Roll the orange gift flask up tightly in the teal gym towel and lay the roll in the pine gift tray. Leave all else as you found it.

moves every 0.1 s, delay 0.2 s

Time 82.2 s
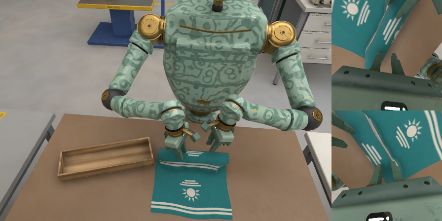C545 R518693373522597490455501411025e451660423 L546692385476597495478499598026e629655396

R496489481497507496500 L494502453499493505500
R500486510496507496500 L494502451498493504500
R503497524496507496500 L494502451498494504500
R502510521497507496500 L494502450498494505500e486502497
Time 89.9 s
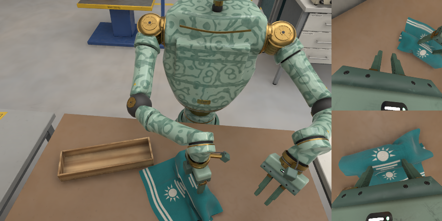C545 R530693356500600500526500404080e478650405 L573670327457585468440500580026e643646396

R510502514501504500500
R507502509500503500500
R502501504
hold
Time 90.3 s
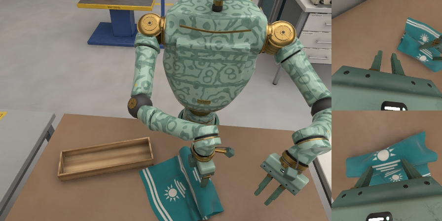C545 R533693360500600500522500402080e478652406 L573670327457585468440500580026e643646396

hold
R500491501500503500500
R500481501499508501500
R500483500498518502500
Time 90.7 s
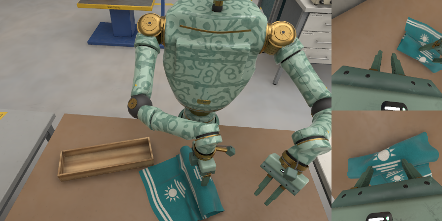C545 R533692361500600500519500402080e478651406 L573670327457585468440500580026e643646396

R501491500496527503503
R501496500495531503500
R501497500495532503500e501492496
R500497500496532503500
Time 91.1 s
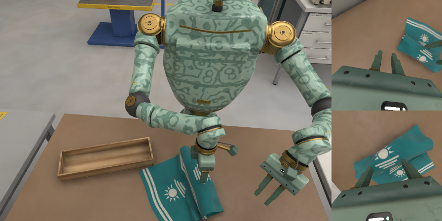C545 R534687361496600495490495401083e477646403 L573670327457585468440500580026e643646396

R500497500496532504504
R500498501495532504500
R501499501495532503500e506491495
R501499501495532503500
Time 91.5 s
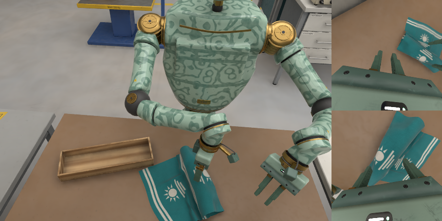C545 R534686361486599491441485421087e478641400 L573670327457585468440500580026e643646396

R500498501495532503503
R500498502496532503500
R501499502496529503500
R500499501497519502500
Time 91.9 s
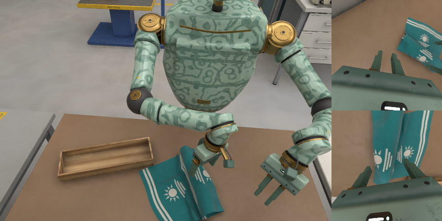C545 R534686361478597492412477458090e481636398 L573670327457585468440500580026e643646396

hold
R500499501
hold
R500499500500500500500
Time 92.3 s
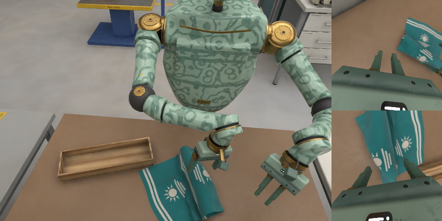C545 R534686361475597493407474474090e482633397 L573670327457585468440500580026e643646396

hold
R500500501500500499497
R500501501502500493500e492510504
R498502500504500487500
